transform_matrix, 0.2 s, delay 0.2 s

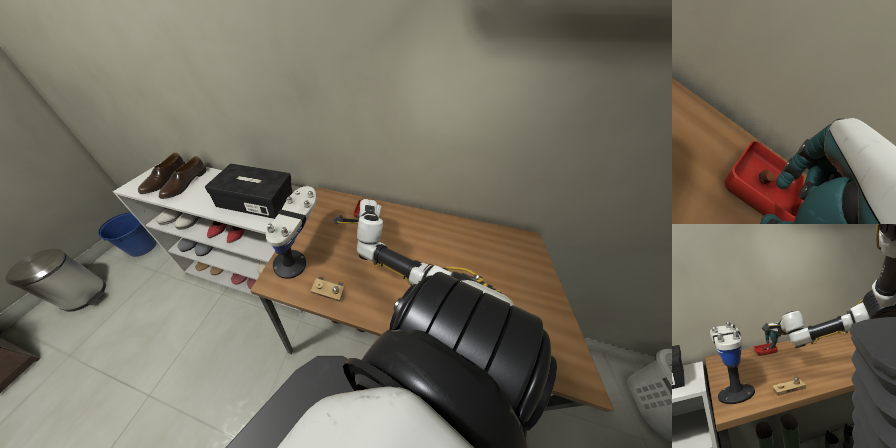R 413 -616 67, 31 -35 -88, 47 -75 46, 13, tips 15 27 124, 15 67 125, 7 44 74, -10 41 66, -22 40 59. Base. Head -47 45. Camera 53 -65 687, 47 -51 -72, -73 -68 1
matrix: 0.827 0.470 0.307 0.413 0.558 -0.752 -0.350 -0.616 0.066 0.461 -0.885 0.067; gripper: 0.013; thumb: 0.015 0.027 0.124; index: 0.015 0.067 0.125; middle: 0.007 0.044 0.074; ring: -0.010 0.041 0.066; little: -0.022 0.040 0.059
base: 0.000 0.000 0.000
head: -0.819 0.787

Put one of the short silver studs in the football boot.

matrix: 0.766 0.597 0.236 0.379 0.642 -0.722 -0.257 -0.521 0.017 0.348 -0.937 0.070; ring: -0.010 0.041 0.065; little: -0.021 0.039 0.060
head: -0.817 0.787
